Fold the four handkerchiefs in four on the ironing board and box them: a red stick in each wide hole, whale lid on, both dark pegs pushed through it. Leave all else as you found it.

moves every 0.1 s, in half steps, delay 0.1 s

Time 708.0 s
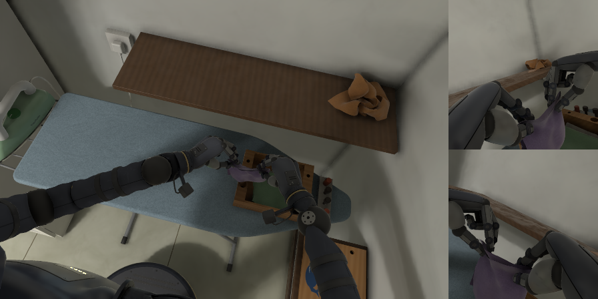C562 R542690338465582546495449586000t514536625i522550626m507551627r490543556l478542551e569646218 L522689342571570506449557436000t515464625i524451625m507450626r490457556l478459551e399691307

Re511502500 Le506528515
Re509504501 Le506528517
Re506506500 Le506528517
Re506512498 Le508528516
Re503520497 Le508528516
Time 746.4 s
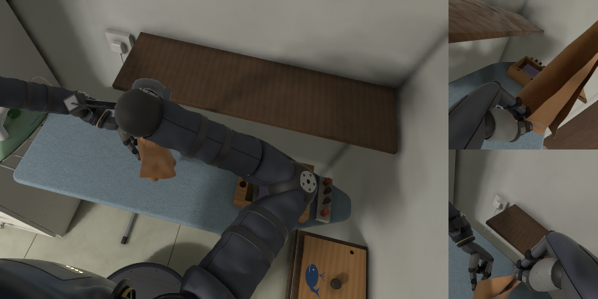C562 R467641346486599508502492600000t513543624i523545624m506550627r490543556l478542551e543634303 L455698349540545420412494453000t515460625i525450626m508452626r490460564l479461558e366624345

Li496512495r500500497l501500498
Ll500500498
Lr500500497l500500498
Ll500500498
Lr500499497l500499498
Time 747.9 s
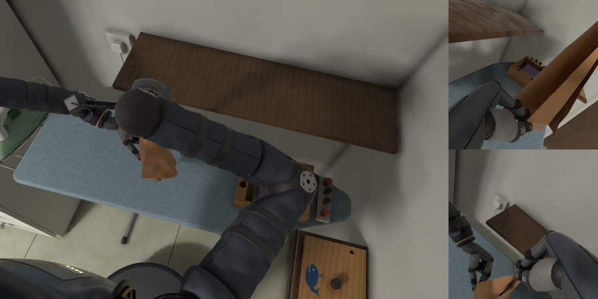C562 R467641346486599508502492600000t513543624i523545624m506550627r490543556l478542551e544634303 L455698350541545421413494451000t515460625i524451625m508453625r490457556l478458551e365624345

R510508498500498500500 L480494503504484500500e450504487
R511510500 L476492505504480500500e444502482
R515512501 L475490507504476500500e441496479
R517514500499498498500 L475490507504474500500e445494480
R517516500 L478488508504474500500e447496477
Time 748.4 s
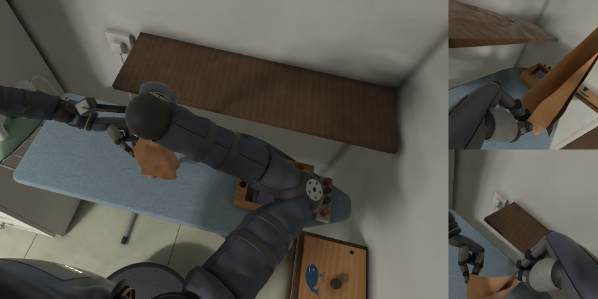C562 R471644346486599508501492600000t513543624i523545624m506550627r490543556l478542551e547636299 L450696352556549432424496435000t515460625i524451625m508453625r490457556l478458551e350624340

R518514502500498500500 L478486508504476500500
R518516504 L478486508504476500500
R518516504500498500500 L478486508504474500500
R518516504 L479484508507474502500
R518516504498498501500 L479484508507476502500
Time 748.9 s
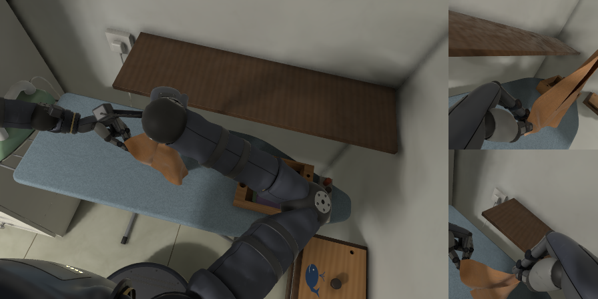C562 R476649347486599508499492600000t513543624i523545624m506550627r490543556l478542551e552638294 L444692355569552450442499418000t515460625i524451625m508453625r490457556l478458551e336625332

R519518506 L482480509507482508500
R522518507498496501500 L485480510511490517500
R524520508498496501500 L488476513512494521500
R525522510498496501500 L491474516512496521500
R523520511498496501500 L493470515513496523500
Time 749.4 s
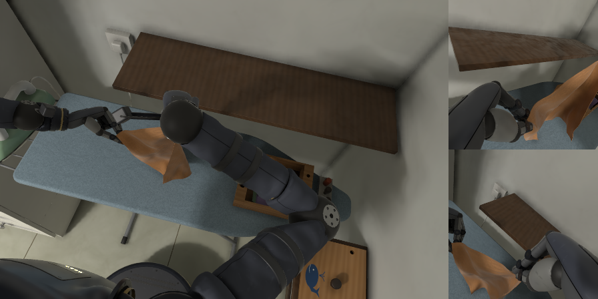C562 R482654349486599505496494600000t513543624i523545624m506550627r490543556l478542551e556641288 L440687359566566463451500413000t515460625i524451625m508453625r490457556l478458551e333615330

R522520509498496501500 L491470516511496524500
R521520509498496501500 L493470515511496524500
R521520509 L496472512513496523500
R516520509498498501500 L500474511513500523500
R514518510498496501500 L503474509513504523500
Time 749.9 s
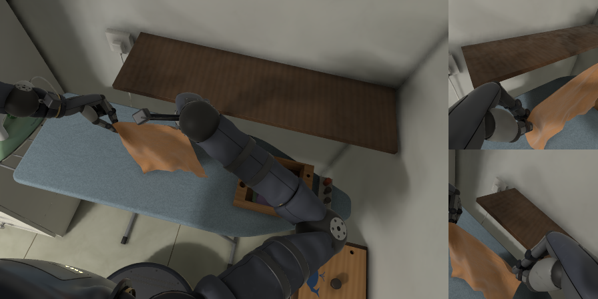C562 R487660352485599503493496600000t513543624i523545624m506550627r490543556l478542551e558643283 L438680363550582474454500411000t515460625i524451625m508453625r490457556l478458551e341594332

R514516510498496501500 L503474509513506523500e542434499
R514516508498496501500 L503474507513506523500e533452496
R509514507 L503474507513508523500e530458495
R509514507497498499500 L505474507513508523500e532458494
R509514507497496499500 L505476507513508523500e534460494
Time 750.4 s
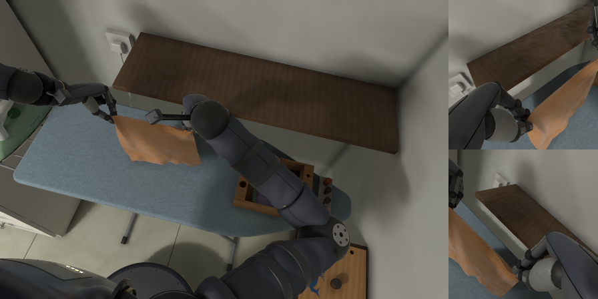C562 R491664354485599500490498600000t513543624i523545624m506550627r490543556l478542551e559644280 L438673366530594483449501414000t515460625i524451625m508453625r490457556l478458551e351579331

R509512507 L507478506512508521500e536460493
R508510505500498500500 L507480506511508519500e532466494
R507510506498498501500 L506482504510506515500e524476495
L505486502509504512500e514488497
R501504502499498498500 L501490502505502509500e507494497
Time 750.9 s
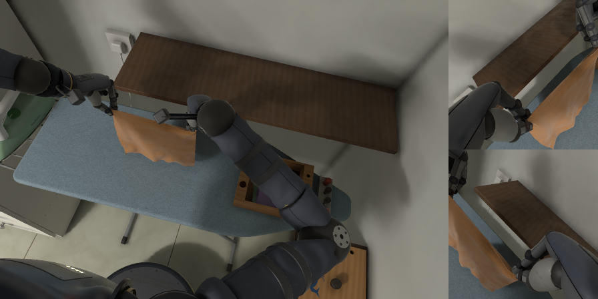C562 R492667356484599498488500599000t513543624i523545624m506550627r490543556l478542551e559644280 L439668368513599491443500418000t515460625i524451625m508453625r490457556l478458551e358572330

hold
L501498502
R500500500
hold
hold
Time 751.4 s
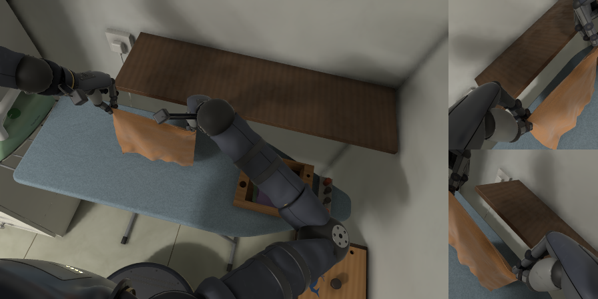C562 R492667356485599498488500599000t513543624i523545624m506550627r490543556l478542551e559644280 L439667368511599492443500418000t515460625i524451625m508453625r490457556l478458551e359572330

hold
hold
hold
hold
hold
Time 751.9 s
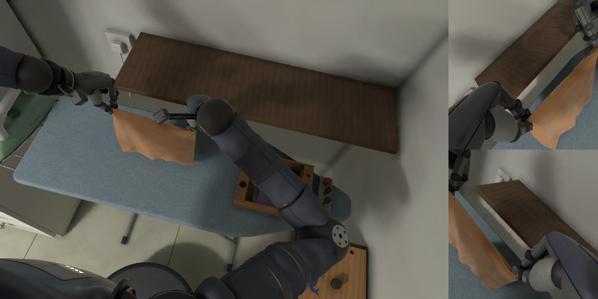C562 R492667356485599498488500599000t513543624i523545624m506550627r490543556l478542551e559644280 L439667368512599492443500418000t515460625i524451625m508453625r490457556l478458551e359572330

hold
hold
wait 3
R500508500499498503500 L500508500500502500500
R498520501 L499518498e488526513
R497528491498500501500 L496526489498500501500e476540515
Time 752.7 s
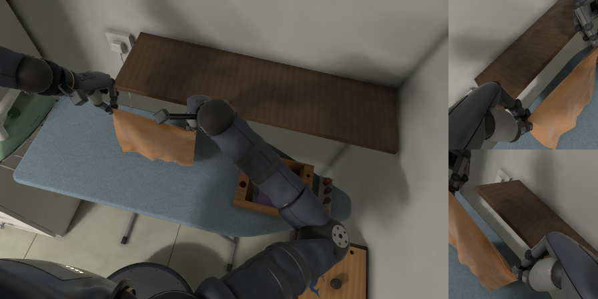C562 R492668356484599498487500599000t513543624i523545624m506550627r490543556l478542551e559645279 L439669368511599492443500418000t515460625i524451625m507453625r490457556l478458551e358574331

R493530477496500500500 L492530478497500503500e469544514
R491528465495498498500 L489530466497502503500e470546511
R491526459495498498500 L491526459497502503500e471542509
R490524457493498498500 L492524456495500504500e475540507
R492522456491498499500 L490522457493500505500e476536505
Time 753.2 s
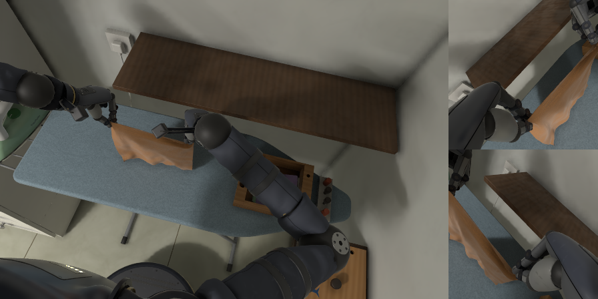C562 R490676348485599494486504599000t513543624i523545624m506550627r490543556l478542551e561648275 L437676360509599489442496419000t515460625i524451625m507453625r490457556l478458551e350586334

R490520457491498499500 L490520457493502505500e475534503
R488518457491498499500 L490516457493502505500e477536502
R490516455491500499500 L490516457491502505500e482532503
R491516452491500499500 L490518455491502505500e484532502
R490518455491498499500 L490518455493502505500e485534501
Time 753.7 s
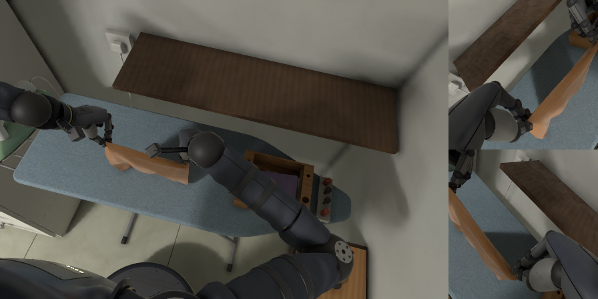C562 R487681336486598486485512598000t513543624i523545624m506550627r490543556l478542551e562649271 L434681348504598482442488420000t515460625i524451625m507453625r490457556l478458551e345595335

R490520457491498499500 L490520457493500505500
R491522459491498499500 L491522459493500505500
R491524459493498498500 L491524459493502505500
R491524459493498498500 L491526459495502504500
R491526459493498498500 L491526459494502502500
